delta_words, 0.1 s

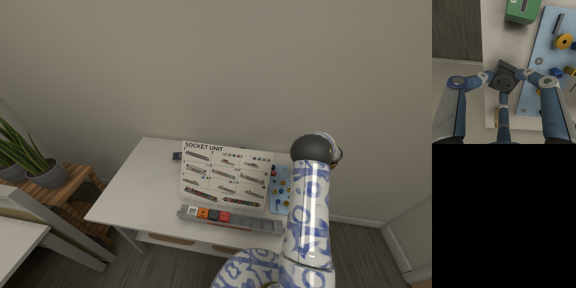R 457 748 472, 0 100 1, -83 0 56, 43, tips 0 -29 146, 27 14 147, -26 14 146. Base. Camera 812, 0 69 73, 100 0 0

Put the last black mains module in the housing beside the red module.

R left 4 up 37 near 2 tipaway 0 close 15t500505498i490495496m510495497 B500500500
